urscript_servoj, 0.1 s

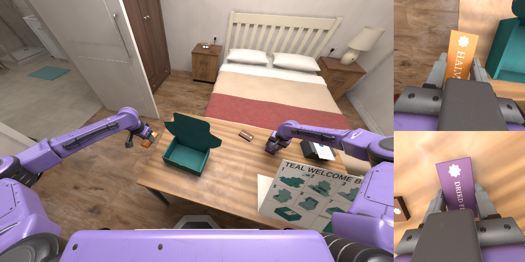R joints 103 53 34 78 -69 -49 72, 550 -468 25, 16 -13 -98, -61 -79 0, 54. L joints 77 61 91 104 -79 -83 46, 533 262 126, 19 -8 -98, -38 -92 0, 44. Torso joints 787. Base. Head 0 52. Camera 126 0 716, 62 0 -79, 0 -100 0
servoj([1.7994, 0.9315, 0.5982, 1.3586, -1.2081, -0.8532, 1.2632]) # right
rq_move(109) # right
servoj([1.3374, 1.0608, 1.5942, 1.8092, -1.3846, -1.4551, 0.8047]) # left
rq_move(134) # left
set_torso([0.787])
set_base([0.000, 0.000, 0.0000])
set_head([-0.0009, 0.9071])

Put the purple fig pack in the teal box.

servoj([1.9787, 1.0161, 0.5917, 1.4762, -1.1982, -1.0167, 1.3161]) # right
rq_move(119) # right
servoj([1.3367, 1.0635, 1.5942, 1.8122, -1.3862, -1.4534, 0.8045]) # left
rq_move(145) # left
set_head([0.0006, 0.9070])
